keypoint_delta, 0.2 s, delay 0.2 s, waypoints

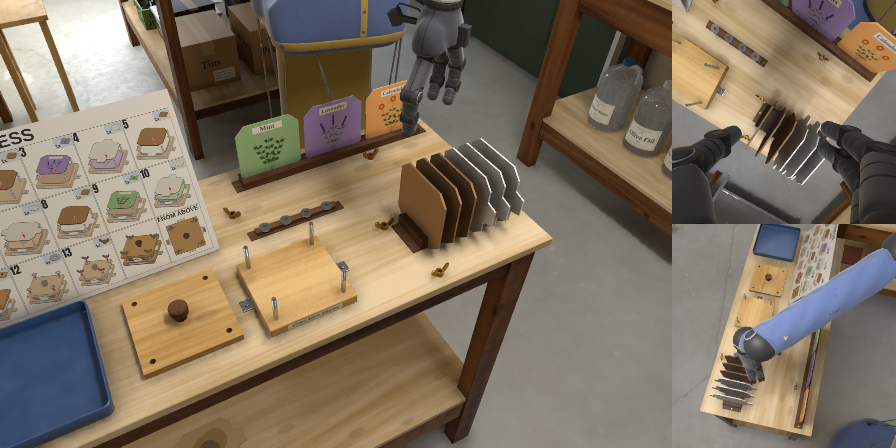R 155 528 825, -2 100 -3, 54 3 84, 103, tips 0 -68 177, 15 57 178, -15 57 178. Base. Camera 1626, 0 70 71, 100 0 0

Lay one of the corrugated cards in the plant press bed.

R496511490568498505444501478t500515500i500481500m500481500 B500501500
